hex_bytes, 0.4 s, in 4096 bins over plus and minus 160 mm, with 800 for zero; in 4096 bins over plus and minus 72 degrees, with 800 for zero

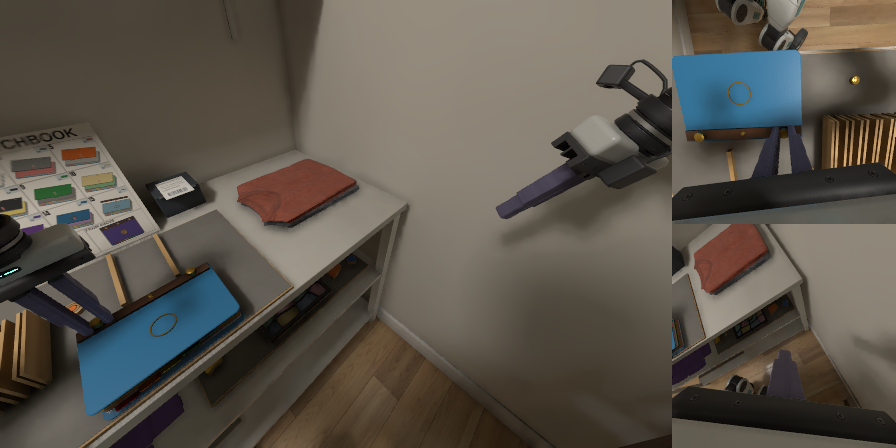R 314 251 327, -35 89 28, 94 31 17, 0. L -407 369 177, 0 100 0, -63 0 -78, 16. Base. Camera 438, 0 66 75, 100 0 0

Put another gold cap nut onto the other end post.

800800800800800800FF980A7F98038027FFCEDFFF800800800
